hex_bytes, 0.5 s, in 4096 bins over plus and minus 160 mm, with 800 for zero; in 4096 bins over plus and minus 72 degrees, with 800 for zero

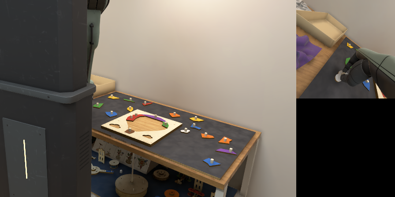R -312 514 1418, 0 100 0, 58 0 81, 0, tips 20 42 149, 22 68 150, 8 52 85, -13 48 76. Base. Camera 579, 2 32 95, 100 -8 0

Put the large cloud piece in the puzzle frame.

8008007EE800800800FFF8008008008008008008008017D08008077DE800800800
